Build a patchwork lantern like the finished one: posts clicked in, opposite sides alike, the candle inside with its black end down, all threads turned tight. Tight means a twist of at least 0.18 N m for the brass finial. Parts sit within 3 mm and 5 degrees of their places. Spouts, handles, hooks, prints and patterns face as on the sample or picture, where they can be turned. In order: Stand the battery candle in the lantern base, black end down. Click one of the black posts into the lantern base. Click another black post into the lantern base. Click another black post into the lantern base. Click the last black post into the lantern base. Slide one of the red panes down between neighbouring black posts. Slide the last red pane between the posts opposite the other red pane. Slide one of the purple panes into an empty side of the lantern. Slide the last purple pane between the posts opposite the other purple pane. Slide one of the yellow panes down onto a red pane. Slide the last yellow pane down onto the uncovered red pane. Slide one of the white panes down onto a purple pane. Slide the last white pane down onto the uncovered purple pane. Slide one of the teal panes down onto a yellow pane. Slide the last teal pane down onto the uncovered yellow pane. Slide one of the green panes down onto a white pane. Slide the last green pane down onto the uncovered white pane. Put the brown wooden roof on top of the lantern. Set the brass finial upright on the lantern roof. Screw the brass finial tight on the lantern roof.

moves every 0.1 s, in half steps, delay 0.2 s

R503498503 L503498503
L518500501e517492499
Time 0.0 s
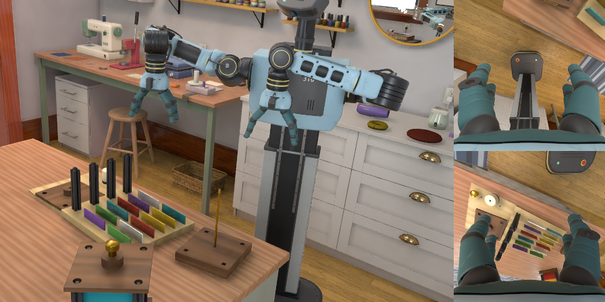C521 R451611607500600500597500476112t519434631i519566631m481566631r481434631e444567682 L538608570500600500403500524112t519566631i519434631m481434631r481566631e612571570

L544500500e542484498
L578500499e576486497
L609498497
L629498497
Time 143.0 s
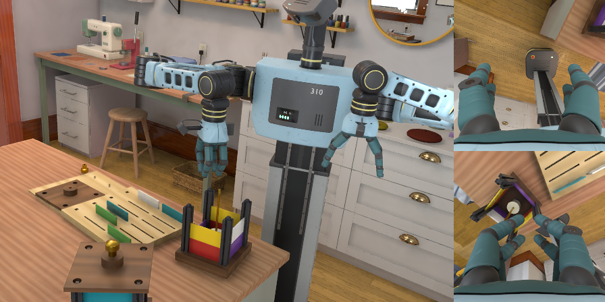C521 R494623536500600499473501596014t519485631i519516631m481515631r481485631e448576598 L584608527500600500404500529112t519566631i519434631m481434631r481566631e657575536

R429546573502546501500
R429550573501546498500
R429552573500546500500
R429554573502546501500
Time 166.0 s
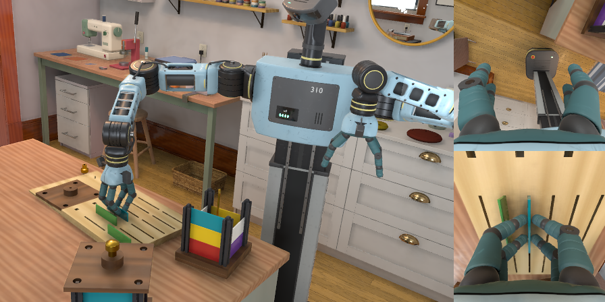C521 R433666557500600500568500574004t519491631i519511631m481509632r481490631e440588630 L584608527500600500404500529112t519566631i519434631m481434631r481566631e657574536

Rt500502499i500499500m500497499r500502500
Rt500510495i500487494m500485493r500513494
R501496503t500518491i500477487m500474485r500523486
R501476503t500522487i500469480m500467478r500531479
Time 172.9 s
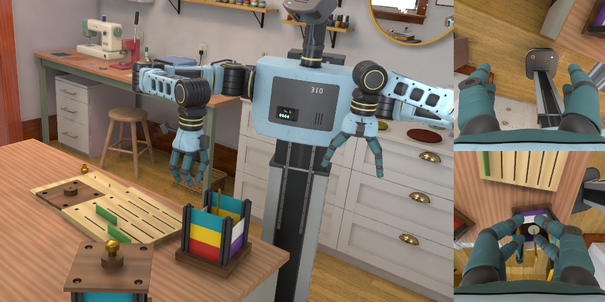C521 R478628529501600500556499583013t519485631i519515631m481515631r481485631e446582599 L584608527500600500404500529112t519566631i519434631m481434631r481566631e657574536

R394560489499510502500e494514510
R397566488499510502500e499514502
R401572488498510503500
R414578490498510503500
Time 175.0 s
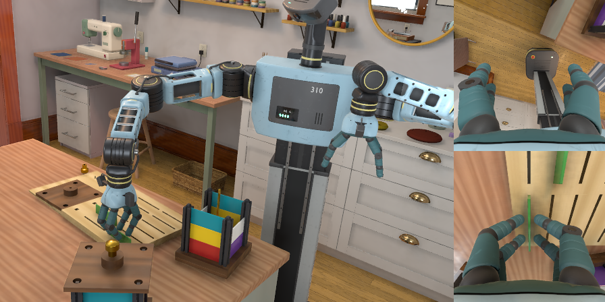C521 R441666524499600500568501573010t519487631i519513631m481514631r481487631e447593599 L584608527500600500404500529112t519566631i519434631m481434631r481566631e657574536

Rt500505500i500495500m500496500r500505500
Rt500505500i500495500m500496500r500505500
Rt500501500i500499500m500499500r500501500
Rt500508496i500487494m500488495r500512494
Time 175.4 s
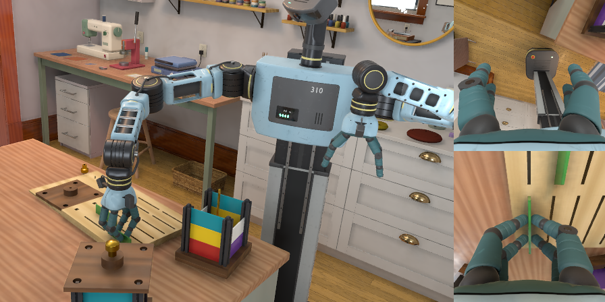C521 R441666524499600500568501573001t519492631i519510631m481510631r481491631e447593599 L584608527500600500404500529112t519566631i519434631m481434631r481566631e657574536

R502486501t500515491i500476486m500477487r500523486
R502464501t500520488i500469480m500470481r500530480
R506438501500494500500i500470480r500528481
R511420501500480500500
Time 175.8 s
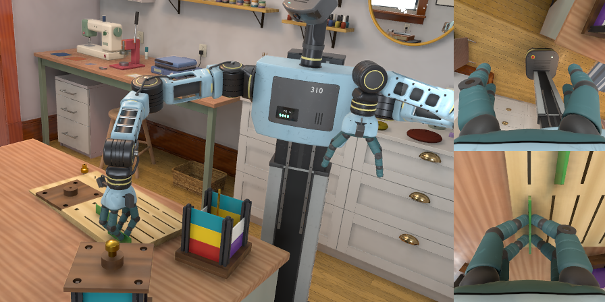C521 R441665523499600500568501573000t519494630i519508631m481508631r481494631e447593599 L584608527500600500404500529112t519566631i519434631m481434631r481566631e657574536

R521410500500468500500m500472482
R531412499500460500500
R542418498500458500500
R553426495503456499500
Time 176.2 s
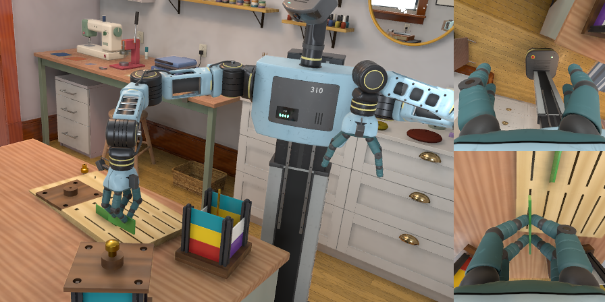C521 R443651523499600499558501582000t519494630i519508631m481508630r481494630e446589600 L584608527500600500404500529112t519566631i519434631m481434631r481566631e657574536

R560430495503456499500
R568434493500456500500
R573438493500456500500e511472481
R577440493500456500500e513474477
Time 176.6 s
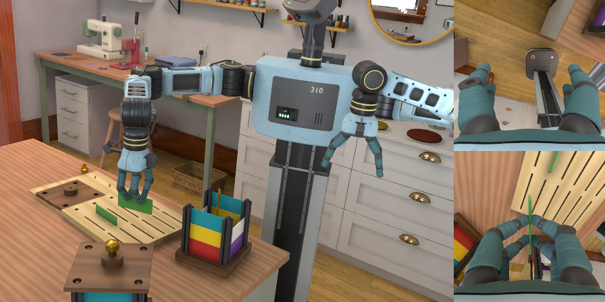C521 R454636522499600500530501595000t519494630i519508631m481508630r481494630e447584599 L584608527500600500404500529112t519566631i519434631m481434631r481566631e657574536

R582442493501456498500
R585444492501456498500
R587448492501456498500
R590450491500456500500
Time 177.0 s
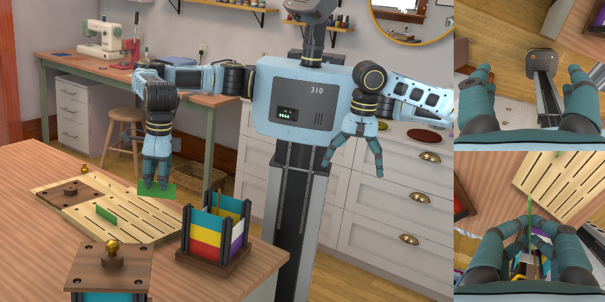C521 R469625520500600500502500600000t519494630i519508631m481508630r481494630e449579594 L584608527500600500404500529112t519566631i519434631m481434631r481566631e657574536

R592454492500456500500
R592456492500458500500
R587462492500458500500
R585468492500456500500
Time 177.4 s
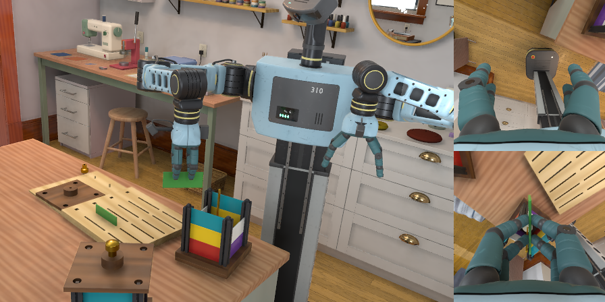C521 R483618519499600500478500598000t519494630i519508631m481508630r481494630e452577589 L584608527500600500404500529112t519566631i519434631m481434631r481566631e657574536

R579476494501456498500
R575484494501456498500
R567492494501458498500
R563500494500456500500
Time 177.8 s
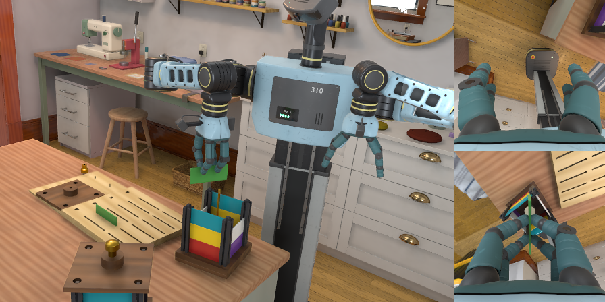C521 R500612517499600500449500586000t519494630i519508631m481508630r481494630e460574580 L584608527500600500404500529112t519566631i519434631m481434631r481566631e657574536

R558510496498456499500
R549522498498456499500
R540534497498458499500
R533548498500458500500
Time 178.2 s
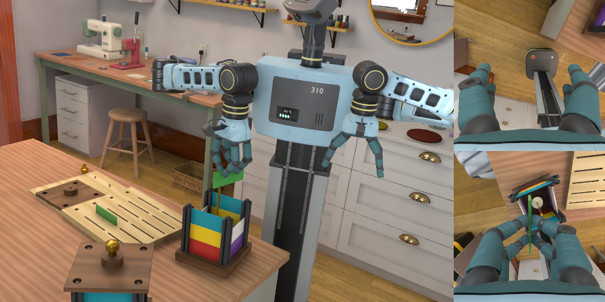C521 R511614515499600500428500569000t519494630i519508631m481508630r481494630e465574576 L585608527500600500404500529112t519566631i519434631m481434631r481566631e657574536

R523556499500462500500
R515554502500468500500
R505540503498478499500
hold
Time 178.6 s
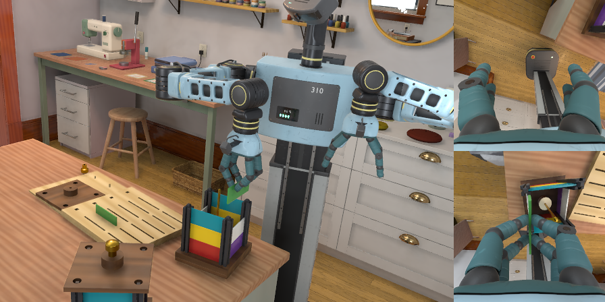C521 R515622515499600500414499551000t519494630i519508631m481508630r481494630e467577574 L584608527500600500404500529112t519566631i519434631m481434631r481566631e657574536

R498506503500496500500
hold
hold
hold
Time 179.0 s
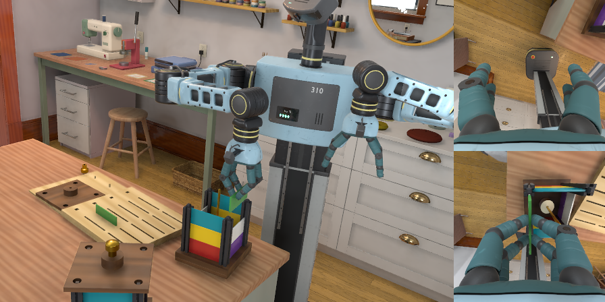C521 R516626515499600500411500545000t519494630i519508631m481508630r481494630e467579574 L584608527500600500404500529112t519566631i519434631m481434631r481566631e657574536

R501502503499500497500t500517490i500470480m500472481r500527482
R501506503
R500514504
R500518504
R501524503
